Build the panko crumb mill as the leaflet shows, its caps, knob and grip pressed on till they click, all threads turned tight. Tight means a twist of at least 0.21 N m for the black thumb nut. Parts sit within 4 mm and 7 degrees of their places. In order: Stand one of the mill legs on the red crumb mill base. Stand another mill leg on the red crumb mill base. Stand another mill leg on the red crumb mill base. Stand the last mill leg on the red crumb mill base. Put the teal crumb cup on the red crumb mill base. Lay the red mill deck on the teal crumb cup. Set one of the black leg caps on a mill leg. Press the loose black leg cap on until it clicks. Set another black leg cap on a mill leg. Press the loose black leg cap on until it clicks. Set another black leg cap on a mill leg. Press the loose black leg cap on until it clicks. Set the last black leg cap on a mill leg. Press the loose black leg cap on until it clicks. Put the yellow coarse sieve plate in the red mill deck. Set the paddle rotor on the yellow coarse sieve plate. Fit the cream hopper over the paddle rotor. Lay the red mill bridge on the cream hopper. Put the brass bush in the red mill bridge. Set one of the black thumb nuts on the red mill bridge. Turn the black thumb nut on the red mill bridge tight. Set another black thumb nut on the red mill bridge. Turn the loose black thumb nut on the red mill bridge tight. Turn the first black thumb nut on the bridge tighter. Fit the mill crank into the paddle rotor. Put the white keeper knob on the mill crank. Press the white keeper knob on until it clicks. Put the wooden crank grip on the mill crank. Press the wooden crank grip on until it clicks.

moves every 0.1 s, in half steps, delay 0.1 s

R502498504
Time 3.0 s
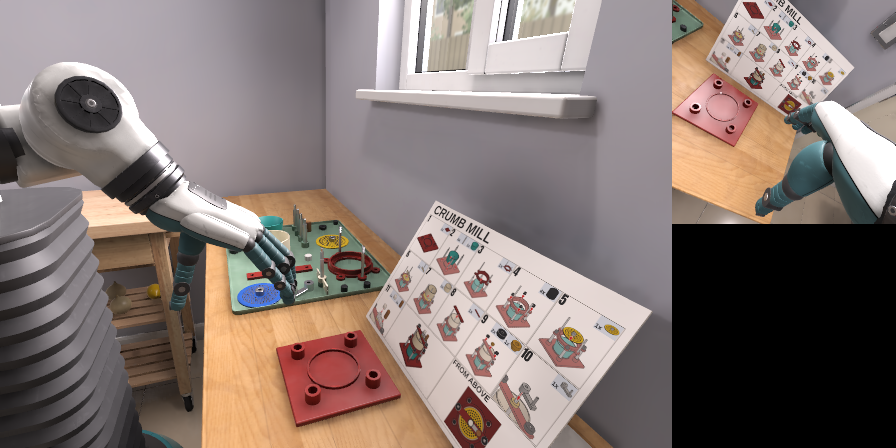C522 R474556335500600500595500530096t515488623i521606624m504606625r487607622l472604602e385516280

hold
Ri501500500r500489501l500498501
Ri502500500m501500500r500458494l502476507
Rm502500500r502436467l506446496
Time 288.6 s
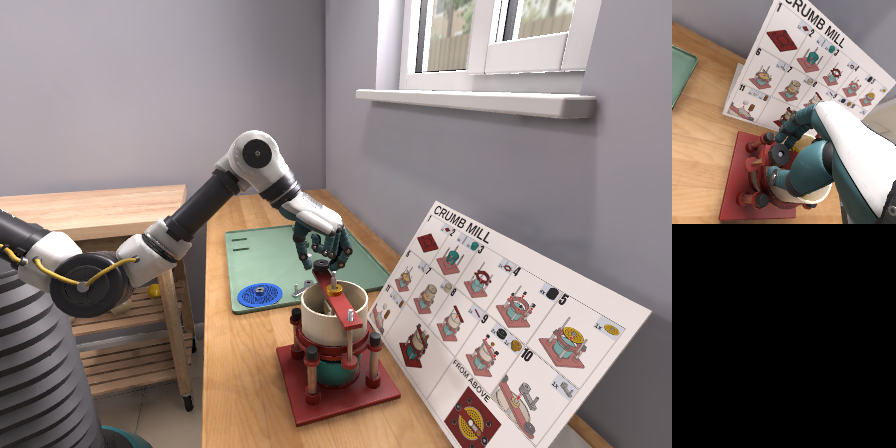C522 R496575391500600498598501520031t515524624i524570625m507570625r490541561l478540555e411570360

R497494499503390501500r500499504l501499504
R497494499503396501500r500500502l500500502
R498494501503400501500
R498494501503410501500r500500501l500500501
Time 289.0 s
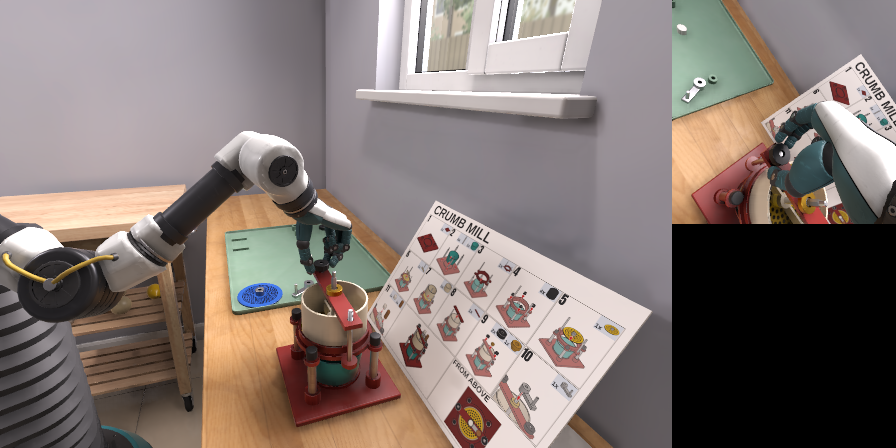C522 R496575391500600499557501582031t515524624i524570625m507570625r490540565l478539559e416559355

R496496502502426499500
R496496502502454499500
hold
hold
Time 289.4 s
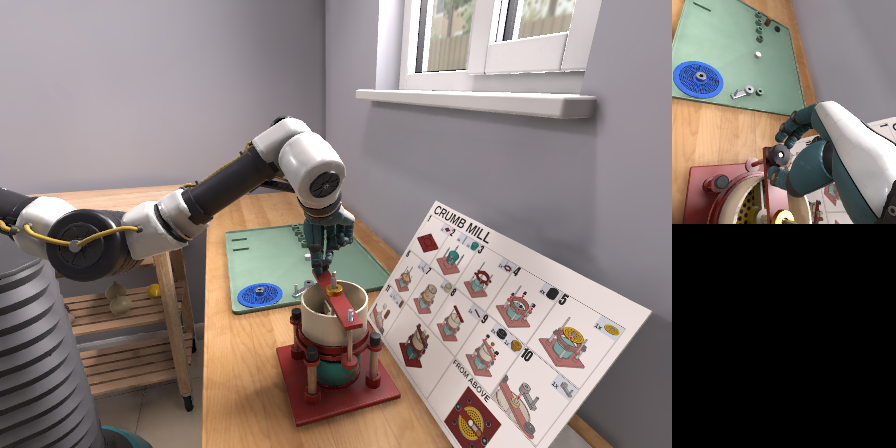C522 R497575391500600500516500599031t515524624i524570625m507570625r490540566l478539560e421550362

hold
hold
Rt500504500i500497500m500495500
R496496502499502498500i500496500
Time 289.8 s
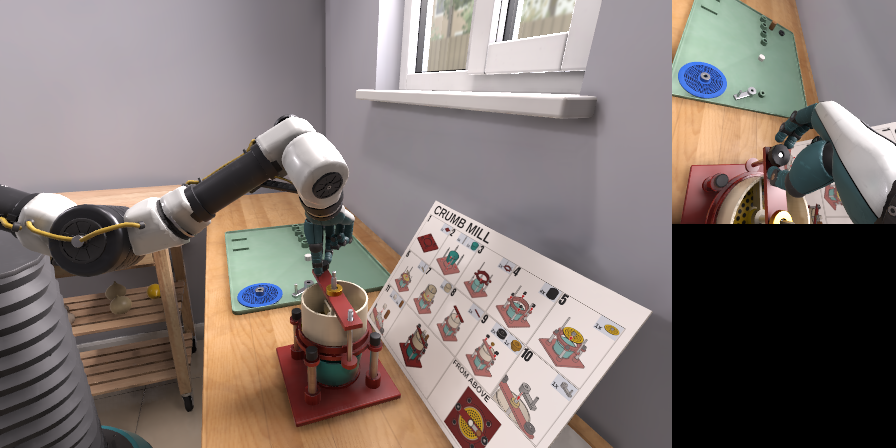C522 R497575391500600500516500599030t515524624i524570625m507569625r490540566l478539560e420550362

R496496500499506498500t500504500m500495500
R496496500500512500500t500499500i500496500
R496496500500528500500t501507499i499498500m500497499
R496496500500550500500t502518495i499493498m499492497r500500497l501500497
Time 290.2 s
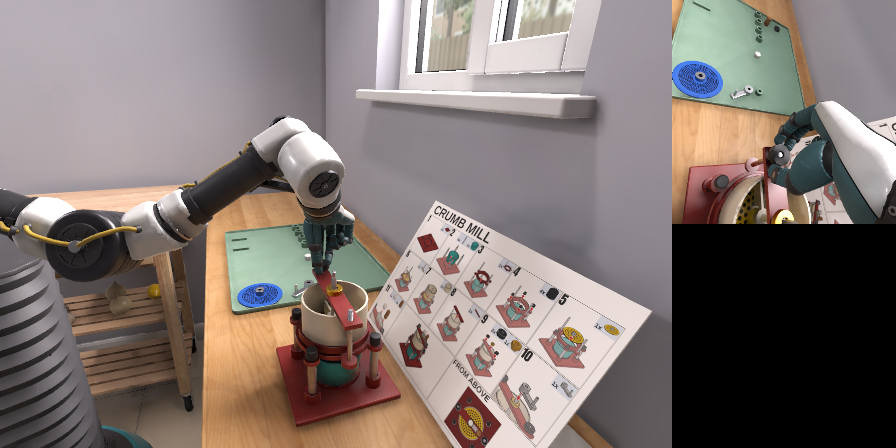C522 R497575391500600500526500597024t515526624i524565625m507565625r490540566l478539560e419554360

R496496500500574500500t502520494i499493498m499491496
R496496500500590500500t503521493i499492497m499490496r500500497
R496496502500600500500t503521493i499491497m500489495r500500497l501501497
R497496503500602500500t503522492i498490497m500488495r500500497
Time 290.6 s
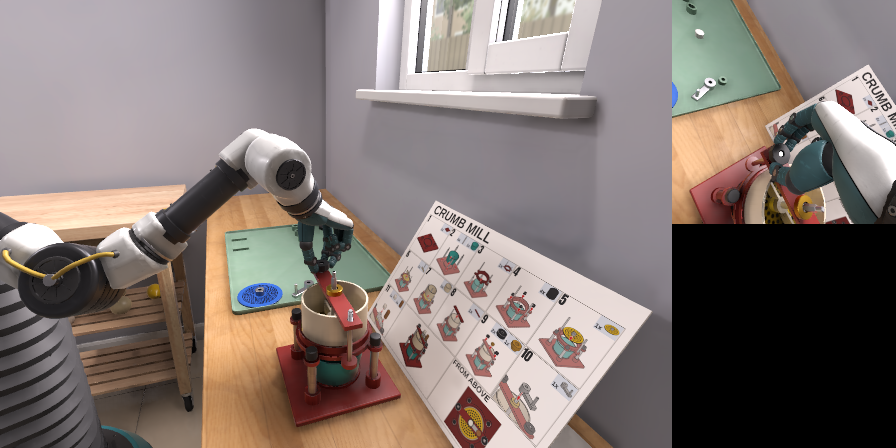C522 R496575391500600499576501565020t515530624i524565625m506565625r490540563l479539556e413565354

R497496503500602500500t503524491i498489496m500487494
R496496502500602500500t503526490i498488496m499486494r500500497l500500498
R496496502500602500500l500500498
R498496501500604500500t503525491r500501497l500500498
